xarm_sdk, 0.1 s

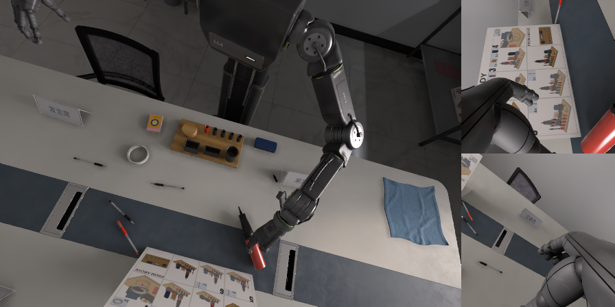R 397 -416 488, 0 0 -100, 100 0 0, 81, tips 13 -10 103, 18 89 104, 3 90 105, -11 90 102, -24 88 86. L 581 366 190, 31 34 -89, -73 68 0, 81, tips 13 11 103, 20 -89 104, 5 -90 105, -9 -33 56, -18 -33 53. Base. Camera 679 180 935, -41 -6 -91, -44 89 14
right.set_servo_cartesian([397.1, -416.4, 488.0, -179.9, -0.1, 90.0])
right.set_gripper_position(850)
right.move_thumb(12.5, -10.4, 103.3)
right.move_index(17.7, 89.0, 104.3)
right.move_middle(3.3, 89.6, 105.3)
right.move_ring(-10.5, 89.9, 102.2)
right.move_little(-23.7, 87.8, 85.8)
left.set_servo_cartesian([581.5, 365.8, 189.8, 179.9, 27.3, -132.8])
left.set_gripper_position(850)
left.move_thumb(12.7, 10.6, 103.2)
left.move_index(19.6, -89.0, 104.3)
left.move_middle(5.4, -89.6, 105.2)
left.move_ring(-8.6, -33.4, 56.3)
left.move_little(-18.2, -32.6, 52.7)
base.move(0.0, 0.0, 0.0)

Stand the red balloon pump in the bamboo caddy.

right.set_servo_cartesian([395.8, -412.3, 480.4, -179.4, -0.3, 92.5])
left.set_servo_cartesian([581.2, 365.1, 178.2, 179.9, 27.3, -132.8])
left.set_gripper_position(814)
left.move_thumb(12.7, 5.6, 104.2)
left.move_index(19.6, -81.0, 105.3)
left.move_middle(5.5, -84.6, 105.2)
left.move_ring(-8.6, -33.9, 55.3)
left.move_little(-18.1, -32.4, 49.9)
